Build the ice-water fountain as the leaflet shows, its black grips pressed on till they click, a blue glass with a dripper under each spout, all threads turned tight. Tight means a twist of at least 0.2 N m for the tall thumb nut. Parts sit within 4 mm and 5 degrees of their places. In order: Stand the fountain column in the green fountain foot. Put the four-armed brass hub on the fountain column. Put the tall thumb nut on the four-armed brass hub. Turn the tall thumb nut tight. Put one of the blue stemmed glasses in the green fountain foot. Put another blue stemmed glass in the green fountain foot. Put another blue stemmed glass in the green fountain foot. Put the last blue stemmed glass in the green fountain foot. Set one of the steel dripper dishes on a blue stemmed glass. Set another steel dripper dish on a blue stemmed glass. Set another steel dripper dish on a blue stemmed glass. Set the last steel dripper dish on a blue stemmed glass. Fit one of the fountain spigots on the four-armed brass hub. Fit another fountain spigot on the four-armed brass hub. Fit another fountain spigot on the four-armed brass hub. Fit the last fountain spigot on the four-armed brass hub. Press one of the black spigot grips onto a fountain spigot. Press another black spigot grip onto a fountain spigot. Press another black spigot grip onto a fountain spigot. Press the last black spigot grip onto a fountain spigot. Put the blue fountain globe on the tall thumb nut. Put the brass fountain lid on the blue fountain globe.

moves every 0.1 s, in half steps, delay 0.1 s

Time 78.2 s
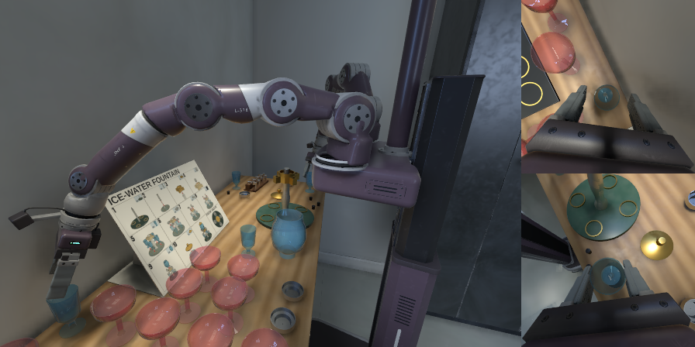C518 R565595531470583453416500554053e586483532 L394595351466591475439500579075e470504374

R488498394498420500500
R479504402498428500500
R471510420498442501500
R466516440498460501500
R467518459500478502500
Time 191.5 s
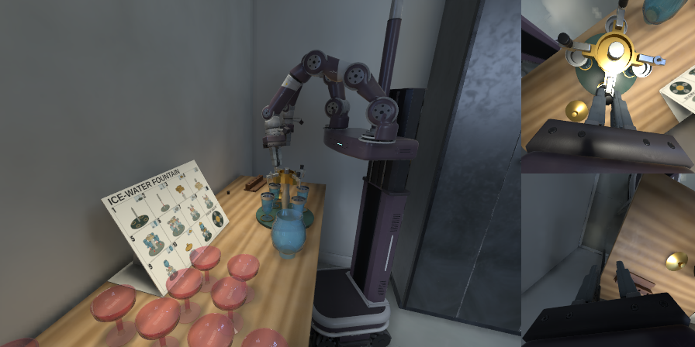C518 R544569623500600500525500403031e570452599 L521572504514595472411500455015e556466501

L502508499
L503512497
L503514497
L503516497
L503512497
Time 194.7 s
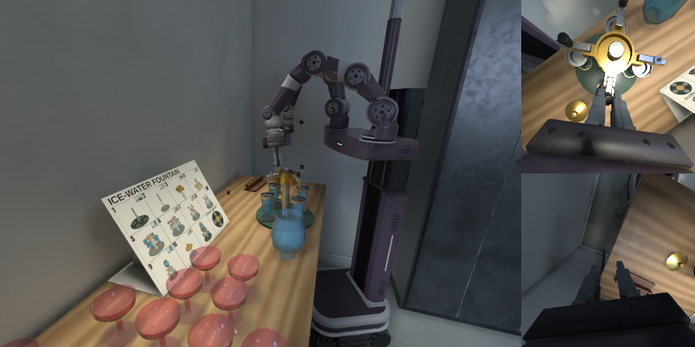C518 R544569623500600500525500403031e570452599 L521572504514595471411499455015e556466502

hold
hold
L503508497
L503500497
L503494497
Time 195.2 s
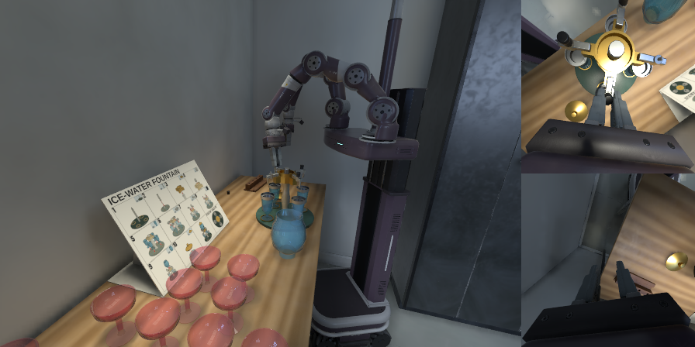C518 R545569623500600500525500403031e570452599 L521572504514595471411499455015e556467502

L502490499
hold
hold
hold
hold
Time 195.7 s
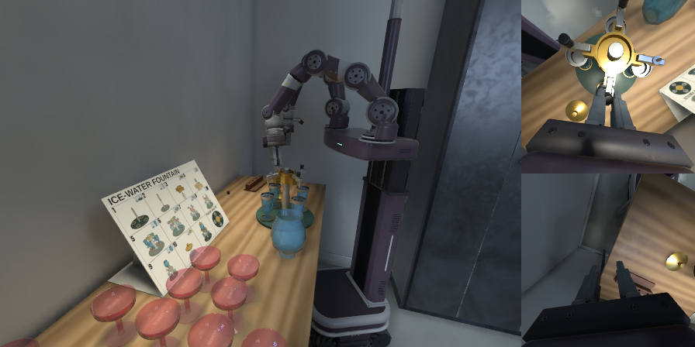C518 R544569623500600500525500403031e570452599 L521571504514595471411499455015e556466501

L502484499
L502470500
L503476511
L501488521
L500496516
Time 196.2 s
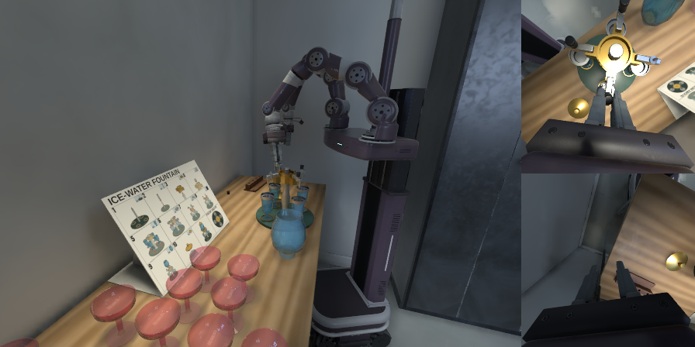C518 R544569623500600500525500403031e570452599 L521567506514595472411499455015e558463501

hold
hold
hold
hold
hold
L502498499
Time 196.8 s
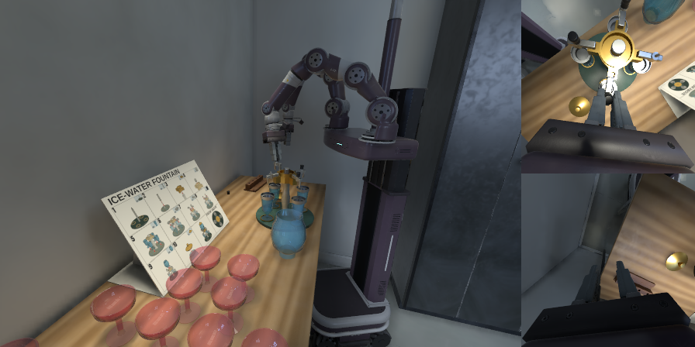C518 R544569623500600500525500403031e570452599 L521567508514595472411500455015e558464502

hold
hold
L503502486
L504508476
L505512481
L505516489
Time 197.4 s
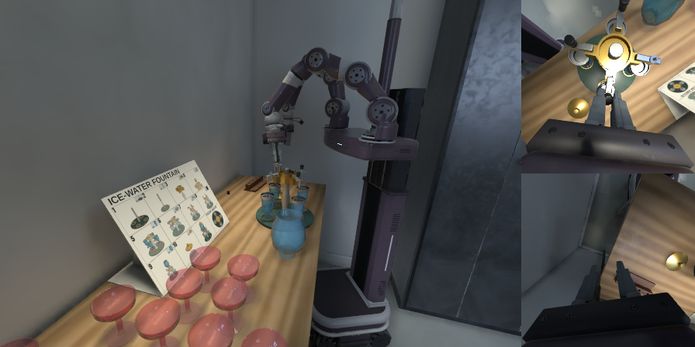C518 R544569623500600500525500403031e570452599 L521568505514595472411499454015e558464501

L505516495
L505514495
hold
hold
hold
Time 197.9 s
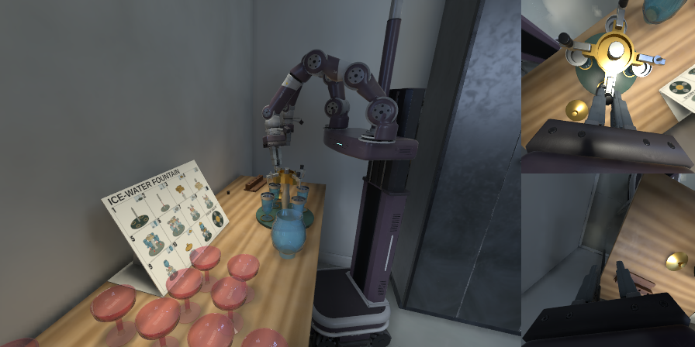C518 R544569623500600500525500403031e570452599 L521571504514595472411499455015e556465501

L503506497
L503512497
L503512495
L505514495
hold
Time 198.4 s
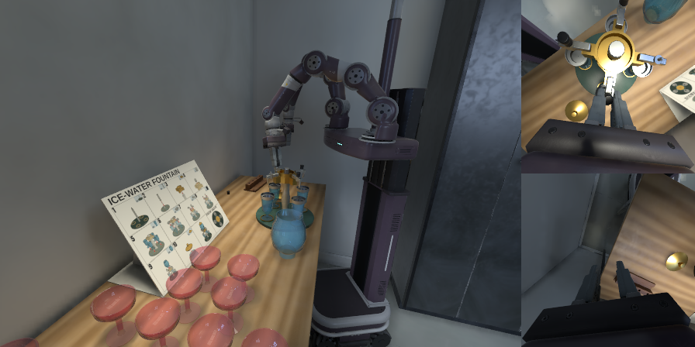C518 R544569623500600500525500403031e570452599 L521572504514595472411499455015e556466501

hold
L503506495
L503500495
L503494497
L503492497
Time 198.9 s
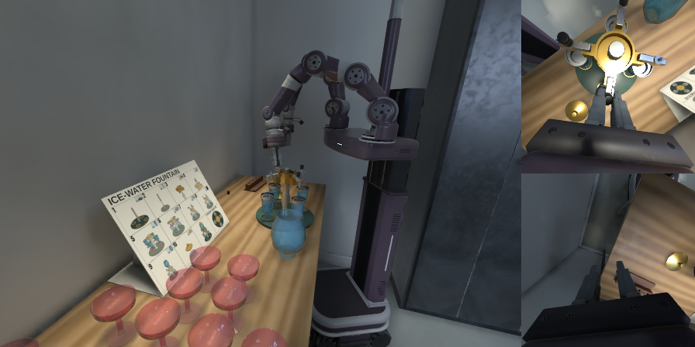C518 R544569623500600500525500403031e570452599 L521572504514595472411500454015e556466501

L502492499
L504494499
hold
hold
L503506497
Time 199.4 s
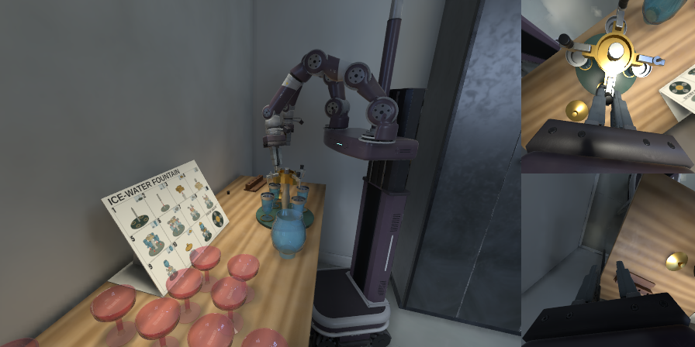C518 R544569623500600500525500403031e570452599 L521571504514595472411499455015e557465501

L503512497
L503514497
L503516497
L503518497
L505516495
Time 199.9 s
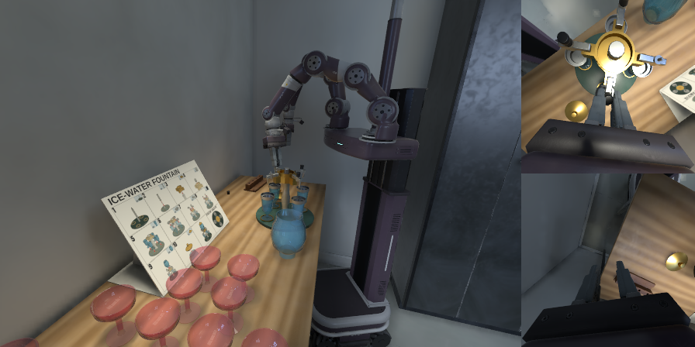C518 R545569623500600500525500403031e570452599 L521572504514595471411499455015e556467502

L505508495
L505500497
L503494497
L503490497
hold
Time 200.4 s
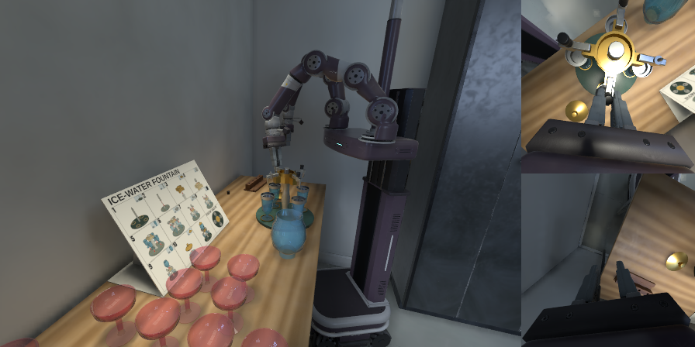C518 R544569623500600500525500403031e570452599 L521572504514595472411500455015e556466501

hold
hold
hold
L502504499
L502508499
L503506497
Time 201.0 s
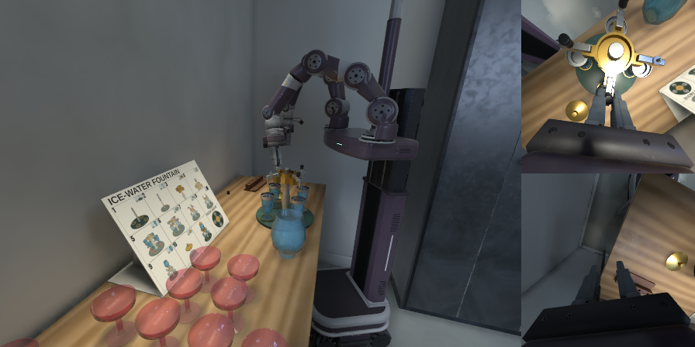C518 R544569623500600500525500403031e570452599 L521572504514595472411500455015e556466501

hold
hold
R487504484500500500509 L503502497500500500540
R470512472 L503498497500500500540
R455518460500498502500 L503480497502500500540
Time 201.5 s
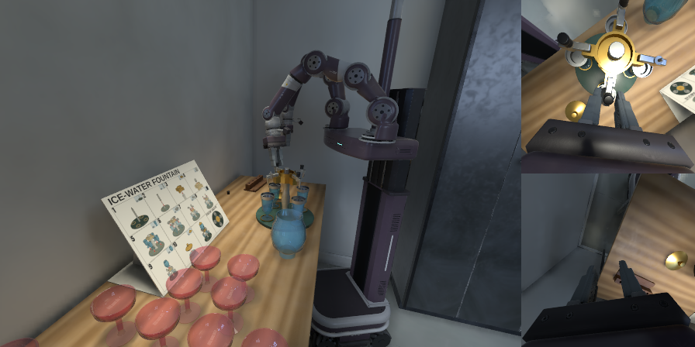C518 R542570621500600500525500403040e569452598 L522572504514595471411499455042e556466501

R442524450499494506500 L500460494502500500539
R432528442498492508500 L489456470500502500500
R424532433498490508500 L479462443500504500500
R419534430499488506500 L472474416500506500500
R417534429499488506500 L471484396501510502500
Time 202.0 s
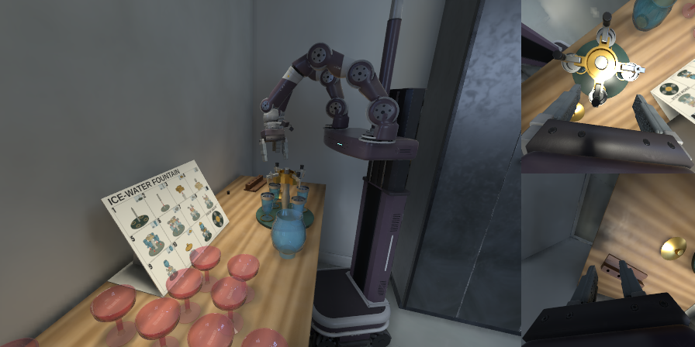C518 R524579606497600499532500405040e557459593 L518563496513595472410500457094e558461496

R417534429499486506500 L478492385501512502500
R417534429498486508500 L485494381502514500500
R417534429496486507500 L496500379502516500500
R417534429496486507500 L504504379501516502500
R417536429495484511500 L510510379501516502500
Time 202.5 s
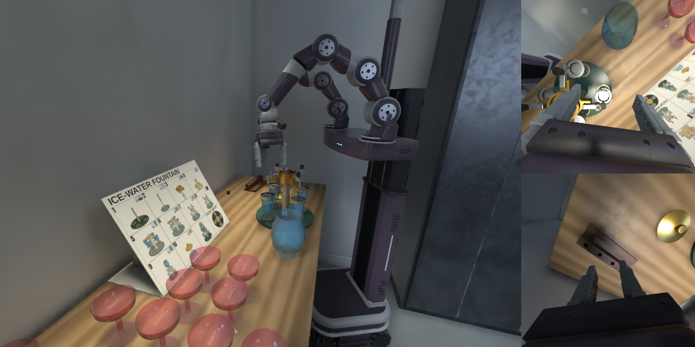C518 R500589587494600497544500410040e542471582 L513562464509596474405500468094e557458479

R417536429493484513500 L518514381502516500500
R417536429492486515500 L527522385500514500500
R414536431492488516500 L534530389500514502500
R414538431489488518500 L540538399500512502500
R416540431487488517500 L542546414500510500500
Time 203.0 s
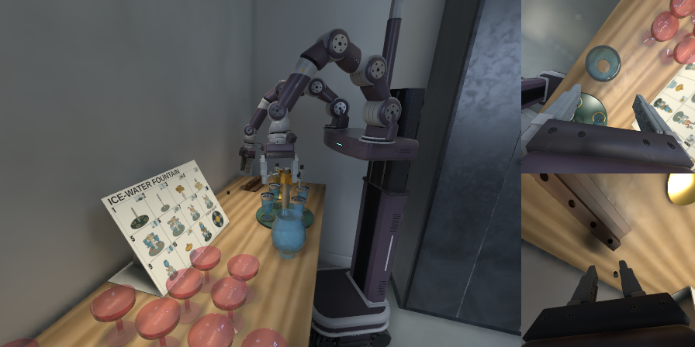C518 R477599567484598489555500417040e532488573 L519569432504597476402500482094e559458461

R421540437487490517500 L537550437500506500500
R430540443490492516500 L527552459500504500500
R447540458493496513500 L516548479
R464542470 L506540493
R483540487497500505500 L504522501
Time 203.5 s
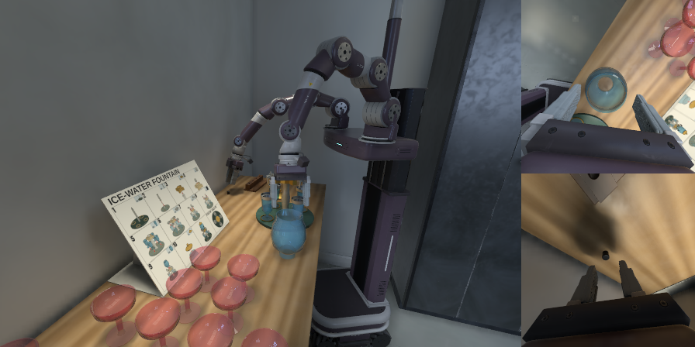C518 R459611552475595480561500421040e526509566 L526583419504597477401500486094e558466449

R495534497
R500518502
hold
hold
hold
